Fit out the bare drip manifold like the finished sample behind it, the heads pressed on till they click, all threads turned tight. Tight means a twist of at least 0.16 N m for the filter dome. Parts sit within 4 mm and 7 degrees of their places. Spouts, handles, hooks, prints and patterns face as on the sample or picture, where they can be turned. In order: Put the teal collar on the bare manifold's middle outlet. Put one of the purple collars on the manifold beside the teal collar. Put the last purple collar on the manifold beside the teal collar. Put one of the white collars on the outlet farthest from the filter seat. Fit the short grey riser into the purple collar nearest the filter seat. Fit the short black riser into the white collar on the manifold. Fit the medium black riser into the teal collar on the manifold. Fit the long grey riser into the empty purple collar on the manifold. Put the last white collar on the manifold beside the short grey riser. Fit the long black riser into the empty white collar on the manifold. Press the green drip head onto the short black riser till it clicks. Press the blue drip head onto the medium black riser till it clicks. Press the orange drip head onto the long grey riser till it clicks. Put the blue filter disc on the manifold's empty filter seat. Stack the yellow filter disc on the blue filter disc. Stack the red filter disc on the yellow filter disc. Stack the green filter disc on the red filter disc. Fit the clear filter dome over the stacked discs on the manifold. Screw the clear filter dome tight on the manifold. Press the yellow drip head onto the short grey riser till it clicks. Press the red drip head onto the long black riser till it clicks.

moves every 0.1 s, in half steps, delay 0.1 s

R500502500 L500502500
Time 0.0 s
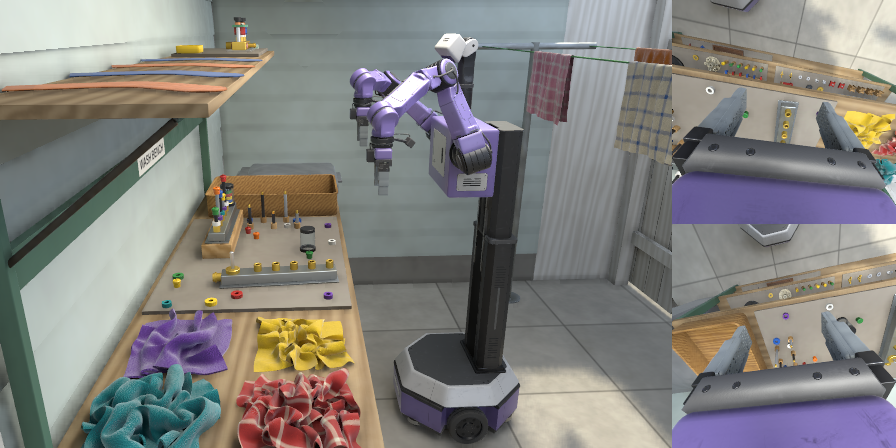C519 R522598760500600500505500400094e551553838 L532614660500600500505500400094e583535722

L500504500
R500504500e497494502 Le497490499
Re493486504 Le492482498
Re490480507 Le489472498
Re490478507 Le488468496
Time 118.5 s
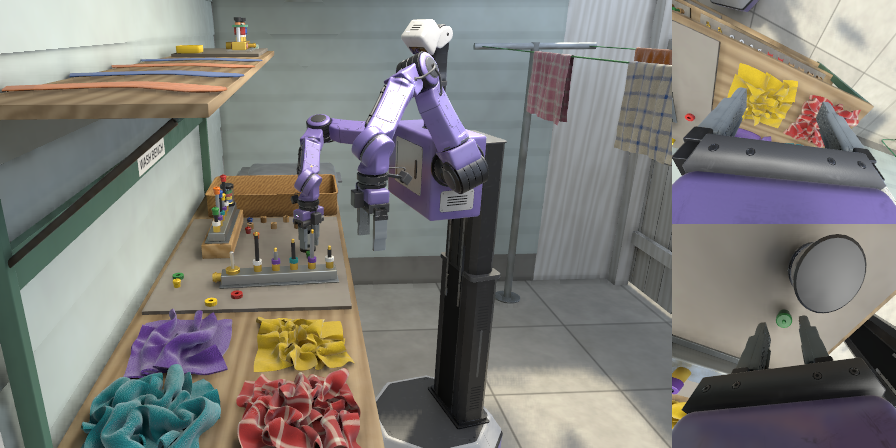C519 R475671686500600500570500571040e483586764 L518614552500600500528500404094e550526622

R500544500
R500540500
R500532500
R500518500
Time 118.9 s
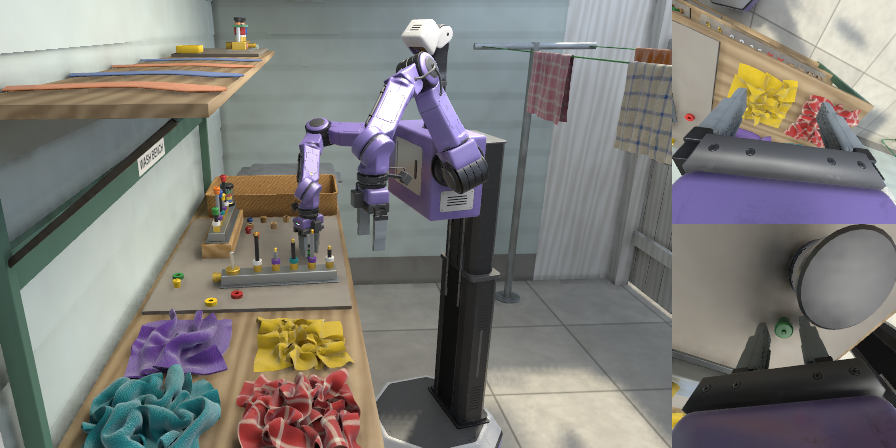C519 R475678686500600500570500571040e482590762 L518614552500600500528500404094e550526622

R500510500
hold
hold
R500502500500500500460
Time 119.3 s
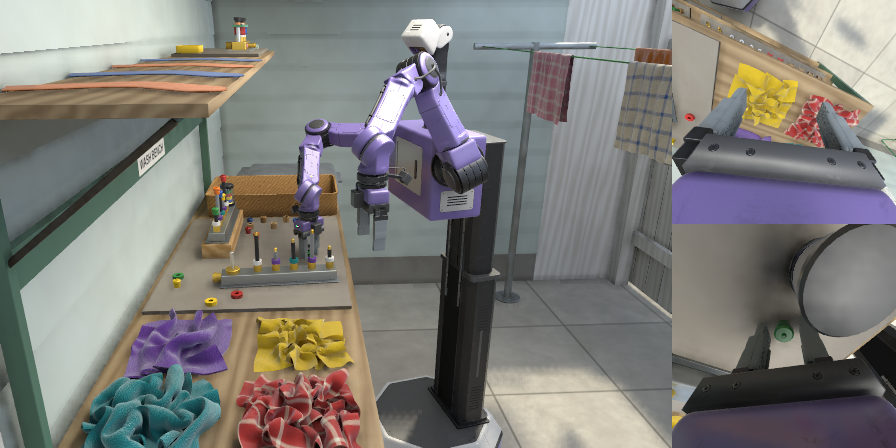C519 R475679686500600500570500571040e482590762 L518614552500600500528500404094e550526622

hold
hold
hold
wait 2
R502486499
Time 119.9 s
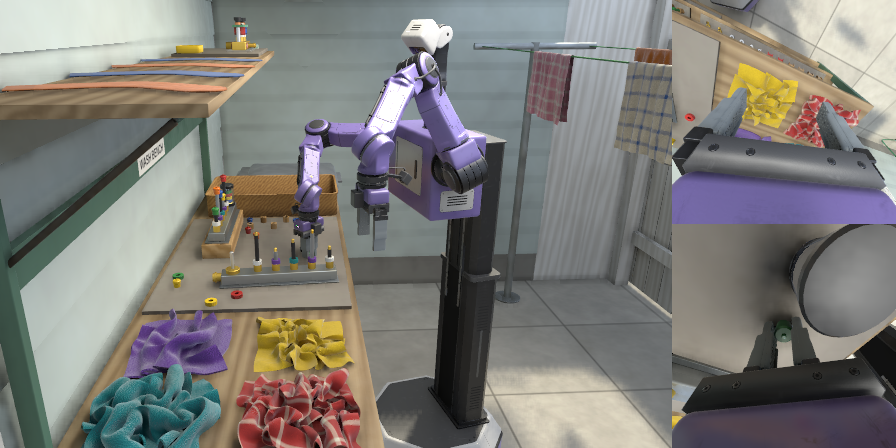C519 R475679686500600500570500571022e482590762 L518614552500600500528500404094e550526622

R504468495500498500500
R510442479500494500500
R517428460500490500500
R525418440500486500500
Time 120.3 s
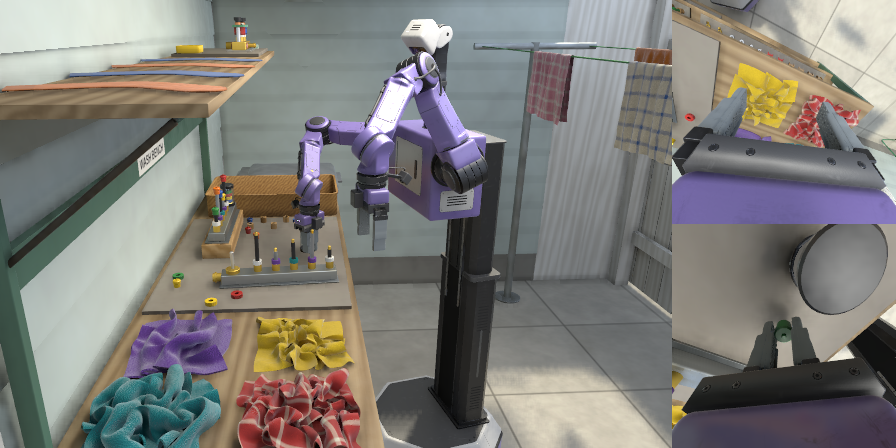C519 R477670682500600500568500573022e482586761 L518614552500600500528500404094e550526622

R531416427500482500500
R535420419500480500500
R536424416500478500500
R538430413499478498500
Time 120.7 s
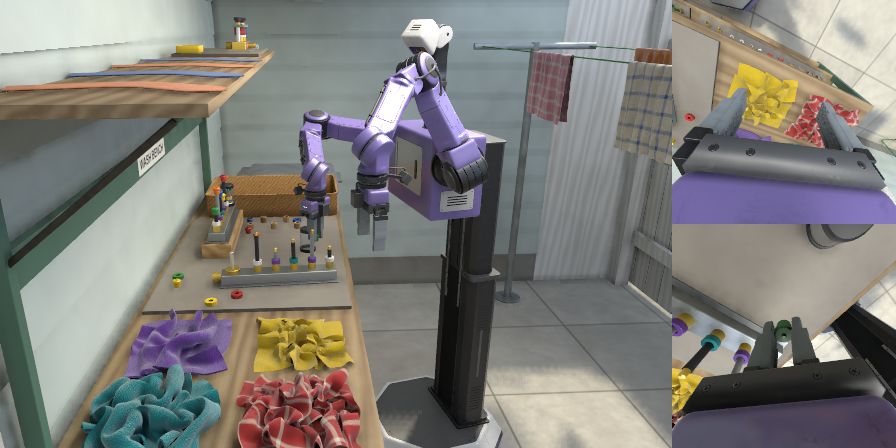C519 R483654668499600500558500581022e479578749 L518614552500600500528500404094e550526622

R541436409499476498500
R539452407499476498500
R538472413500478500500
R528498436500484500500
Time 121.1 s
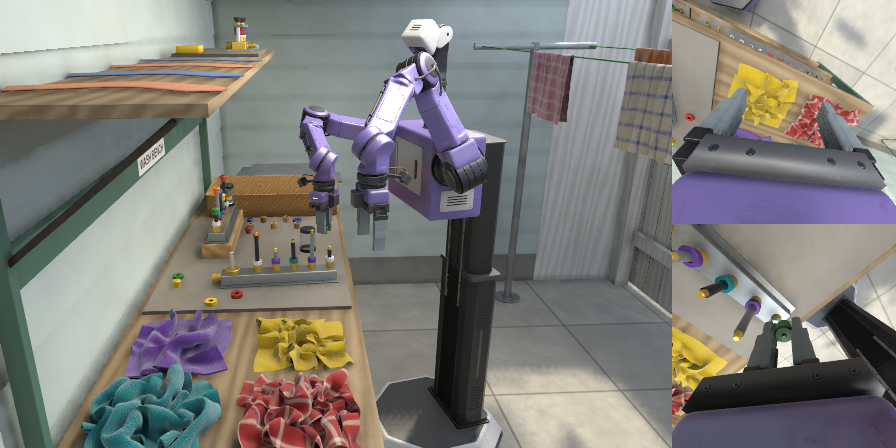C519 R490645651500600500545500589022e479574733 L518614552500600500528500404094e550526622

R516518463
R506522487
hold
hold
